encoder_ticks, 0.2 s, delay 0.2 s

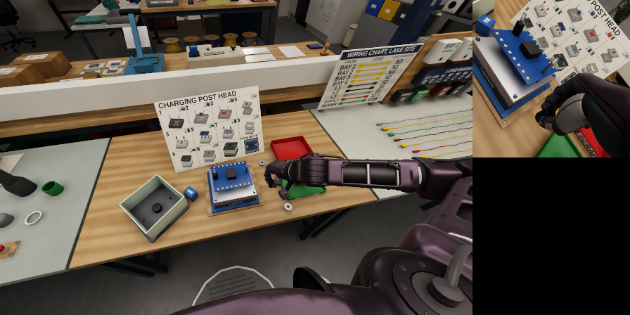R joints 66 75 -96 134 32 -50 59, 388 -201 132, 0 0 -100, 94 33 0, 9, tips 13 27 104, 20 48 106, 6 50 105, -8 34 48, -18 34 43. Torso joints 727. Base. Head -13 52. Camera 124 -19 642, 61 -13 -78, -22 -98 0
2800,2905,959,3578,2415,1475,2723,9,13,27,104,20,48,106,6,50,105,-8,34,48,-18,34,43,727,0,0,2048,1904,2634

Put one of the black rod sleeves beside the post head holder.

2672,2859,891,3459,2179,1586,2854,0,14,41,100,18,39,103,5,43,102,-8,34,48,-18,35,43,727,0,0,2048,1904,2634
